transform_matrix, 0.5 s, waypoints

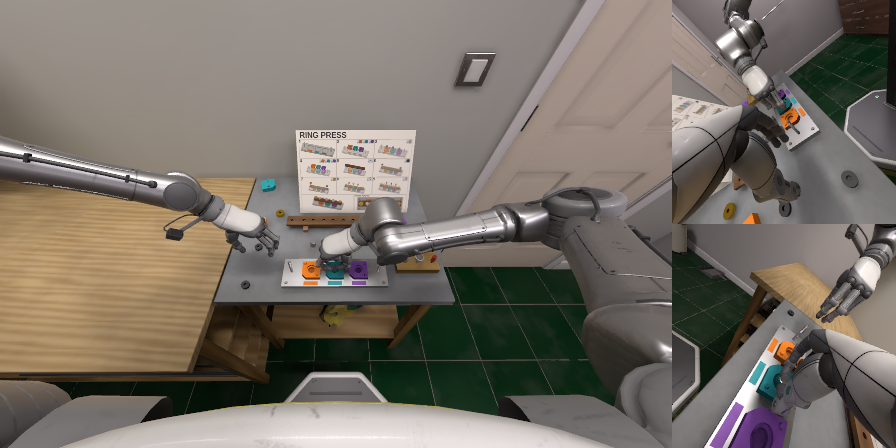R 451 3 27, 0 2 -100, 0 100 2, 3, tips 18 38 121, 20 65 123, 7 48 68, -11 47 60. L 472 218 92, 0 -1 -100, -1 100 -1, 63, tips 12 -11 134, 25 -90 136, 7 -91 135, -11 -43 71. Base. Head 0 50. Camera 132 1 607, 64 0 -77, 0 -100 0
right matrix: -1.000 -0.002 0.004 0.451 -0.002 1.000 0.019 0.003 -0.004 0.019 -1.000 0.027; gripper: 0.003; thumb: 0.018 0.038 0.121; index: 0.020 0.065 0.123; middle: 0.007 0.048 0.068; ring: -0.011 0.047 0.060
left matrix: -1.000 -0.008 -0.001 0.472 -0.008 1.000 -0.006 0.218 0.001 -0.006 -1.000 0.092; gripper: 0.063; thumb: 0.012 -0.011 0.134; index: 0.025 -0.090 0.136; middle: 0.007 -0.091 0.135; ring: -0.011 -0.043 0.071
base: 0.000 0.000 0.000
head: -0.001 0.869

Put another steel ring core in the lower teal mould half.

right matrix: -1.000 -0.002 0.001 0.451 -0.002 1.000 0.016 0.003 -0.001 0.016 -1.000 0.027; gripper: 0.006; thumb: 0.017 0.035 0.122; index: 0.020 0.067 0.123
left gripper: 0.058; thumb: 0.013 -0.016 0.134; index: 0.025 -0.086 0.136; middle: 0.007 -0.087 0.135; ring: -0.011 -0.044 0.072
